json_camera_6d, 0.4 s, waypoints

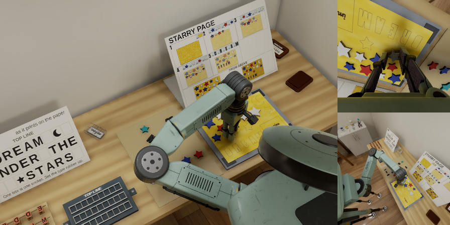R 221 64 1500, 5 60 80, -64 64 -44, 31. Base. Camera 2147, -5 -60 -80
{"arm": {"position": [0.221, 0.064, 1.500], "rotation": [0.769, 0.488, -0.413, -0.637, 0.636, -0.436], "gripper": 0.031}, "base": [0.000, 0.000, 0.000]}

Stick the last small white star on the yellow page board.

{"arm": {"position": [0.222, 0.067, 1.505], "rotation": [0.771, 0.486, -0.412, -0.635, 0.637, -0.437], "gripper": 0.026}, "base": [0.000, 0.000, 0.000]}
